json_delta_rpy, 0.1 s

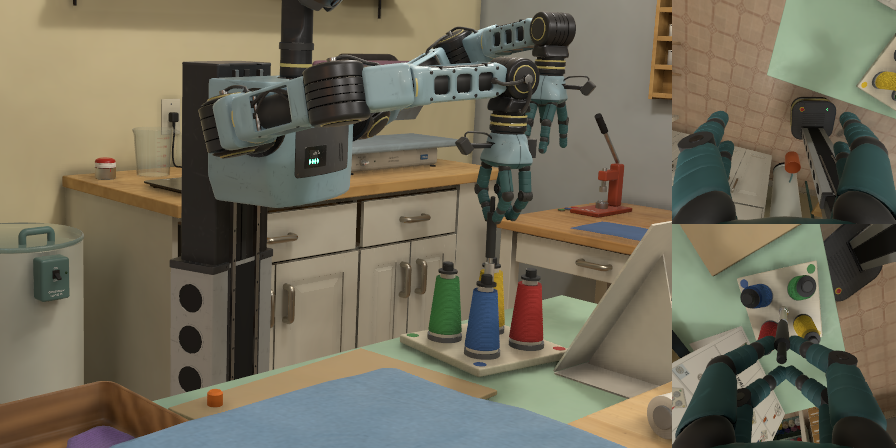R 508 -81 235, 0 -1 -100, -79 61 0, 9, tips 19 -14 130, 19 11 131, -19 7 129, -19 -3 128. L 449 300 315, 0 0 -100, 0 -100 0, 112, tips 19 66 131, 19 -66 131, -19 -66 131, -19 66 131. Base. Camera 1075 -1655 524, -48 86 -19, 87 49 3

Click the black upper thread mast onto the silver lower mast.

{"right": {"position": {"x": -0.1, "y": 0.2, "z": -3.3}, "grip": 0.00}}
